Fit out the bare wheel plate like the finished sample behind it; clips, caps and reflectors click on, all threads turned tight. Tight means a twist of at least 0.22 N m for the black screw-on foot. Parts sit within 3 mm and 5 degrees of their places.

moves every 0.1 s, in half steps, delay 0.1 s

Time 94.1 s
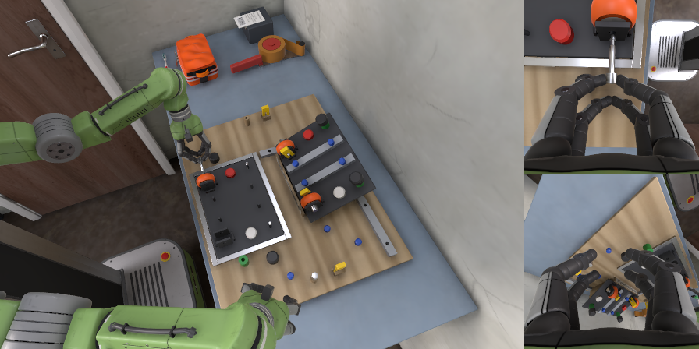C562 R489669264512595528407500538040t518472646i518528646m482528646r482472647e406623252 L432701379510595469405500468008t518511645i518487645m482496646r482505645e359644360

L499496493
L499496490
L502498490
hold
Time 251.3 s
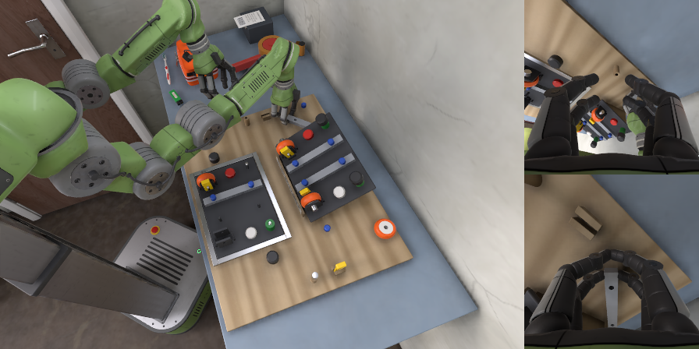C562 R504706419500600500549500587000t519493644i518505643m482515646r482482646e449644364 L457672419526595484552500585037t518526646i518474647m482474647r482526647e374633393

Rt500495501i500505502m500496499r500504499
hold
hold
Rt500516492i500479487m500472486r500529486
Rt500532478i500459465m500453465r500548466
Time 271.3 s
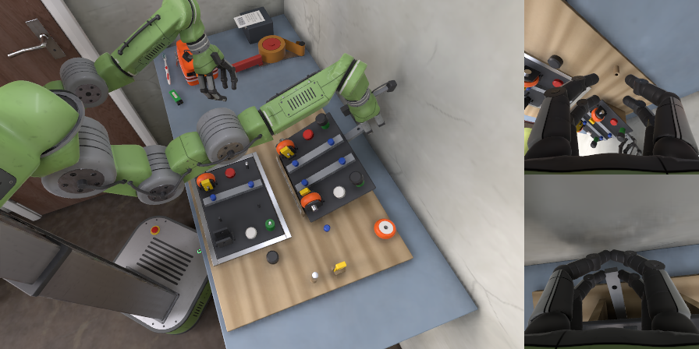C562 R566679386546587516525505403000t518492641i518505642m482516647r482483646e466633345 L457672419526595484552500585037t518526646i518474647m482474647r482526647e374631393

Rt500505499i500494498m500483493r500515494
Rt500524487i500468478m500461476r500539477
Rt500537473i500454455m500447454r500554456
Rt500532475i500459458m500447454r500553455
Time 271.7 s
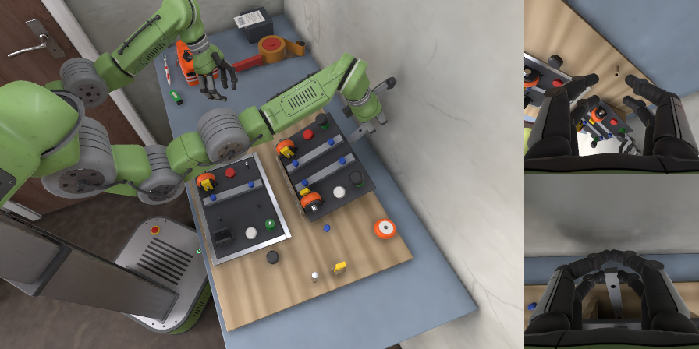C562 R566678386546587515532500405000t518495641i518504642m482515646r482484646e466633345 L457672419526595484552500585037t518526646i518474647m482474647r482526647e374631393

Rt500525481i500464468m500452463r500548464
Rt500519486i500470477m500458472r500542473
Rt500513491i500477484m500465479r500535480
Rt500507495i500485491m500472486r500527487
Rt500501499i500494497m500481492r500518493
R496508498t500496502i500504502m500491497r500508497
R496536498t500494503i500508504m500495499r500504499
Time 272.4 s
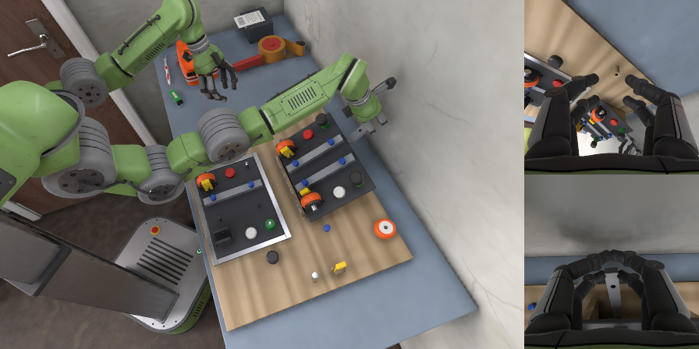C562 R566678386546587515532500405000t518493641i518504642m482515646r482483646e466633345 L457672419526595484552500585037t518526646i518474647m482474647r482526647e374631393

R492564496500498503500
R489572496498498507500t500510495i500485492m500476489r500524490
R485566494495500512500t500529482i500462470m500456469r500544471
R481552493493500516500t500537471i500453452m500445449r500555451
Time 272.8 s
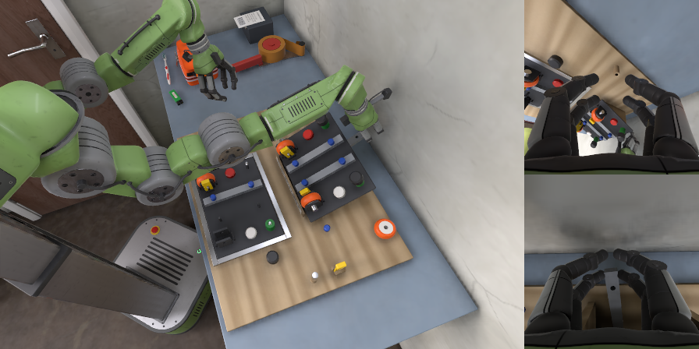C562 R565691385543589515532500405000t518493641i518504642m482515646r482483646e467637345 L457672419526595484552500585037t518526646i518474647m482474647r482526647e374631393

R477536491493500519500t500530477i500460462m500449456r500552457
R474518491494500521500t500524483i500466471m500454466r500546467
R474506491494500521500t500517488i500472479m500460474r500540475
R475500492494500521500t500512493i500480487m500467482r500533483
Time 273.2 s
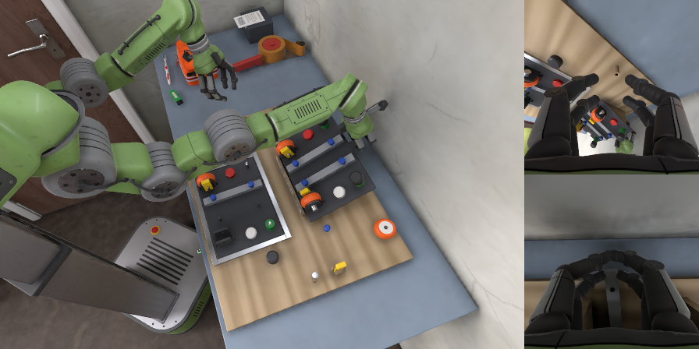C562 R561698384532594511532500405000t518495640i518504641m482514646r482483645e470634347 L457672419526595484552500585037t518526646i518474647m482474647r482526647e374632393

R478498492494500518500t500505496i500488493m500476488r500525489
Rt500499500i500497499m500485494r500516494
R493496498498500504500t500493503i500506504m500495499r500506499
R496498498t500494503i500508504m500495499r500504499
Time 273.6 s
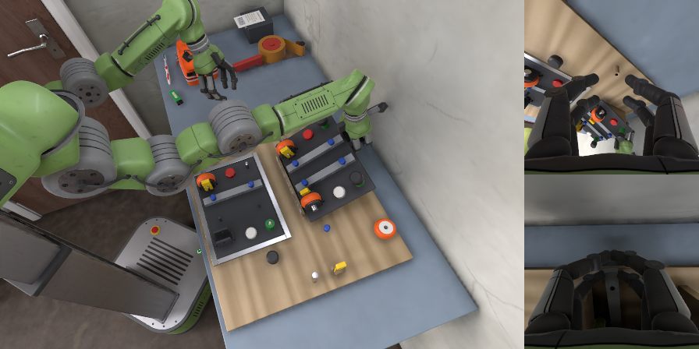C562 R557699383521598507532500405000t518493641i518504642m482515646r482483646e473629348 L457672419526595484552500585037t518526646i518474647m482474647r482526647e374632393

Rt500499501i500501501m500489496r500510497
Rt500520489i500473482m500465480r500535481
Rt500535475i500455459m500449458r500552459
Rt500533474i500459457m500446451r500554452
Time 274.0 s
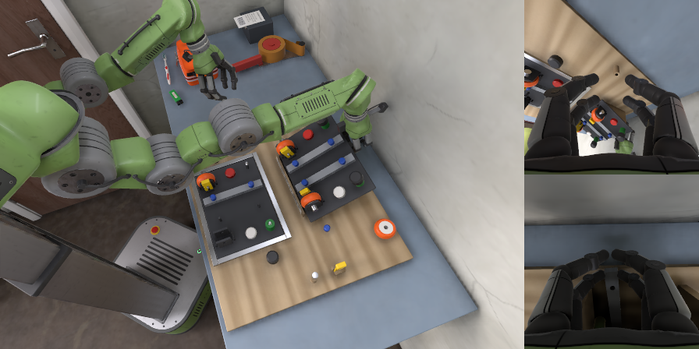C562 R557699382520598507533500405000t518493641i518504642m482515646r482483646e473629348 L457672419526595484552500585037t518526646i518474647m482474647r482526647e374631393

Rt500526480i500464467m500451461r500549462
Rt500520486i500470476m500457470r500543471
Rt500514491i500477484m500463478r500536479
Rt500508495i500485490m500471485r500529486
R497496500500506500500t500502498i500492496m500480491r500520491
R494498502504530502500t500496502i500501502m500489497r500510497
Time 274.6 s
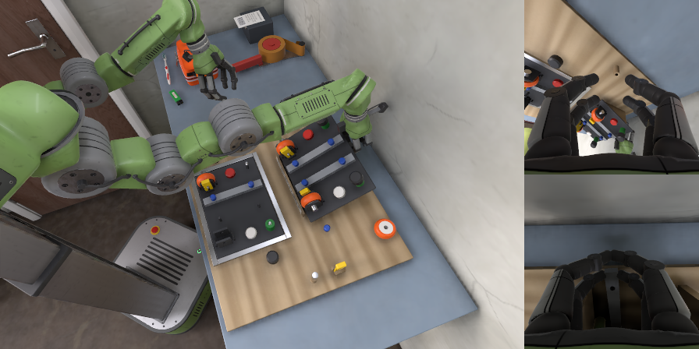C562 R557699382520598507533500405000t518494640i518504642m482515646r482483646e473629348 L457672419526595484552500585037t518526646i518474647m482474647r482526647e374631393

R494498505508552501500t500493504i500508505m500496499r500504499
R499496506508544494500i500507504
R508494506504524486500t500505498i500493497m500483493r500516494
R514494507503508482500t500525486i500467476m500460475r500539477
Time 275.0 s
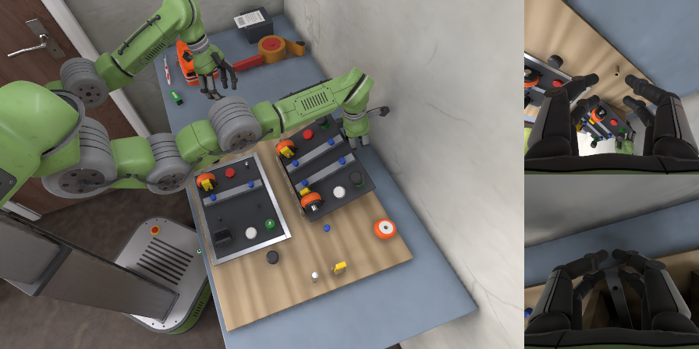C562 R558699383522597505508504400006t518488644i518510646m482517647r482482647e473628349 L457672419526595484552500585037t518526646i518474647m482474647r482526647e374631393

R515494506502502480500t500537472i500453454m500446453r500553455
R512494505500500482500t500532475i500459458m500445452r500553454
R512490505502502483500t500526481i500464468m500450462r500547465
R509484505504502486500t500519487i500470477m500456471r500540474
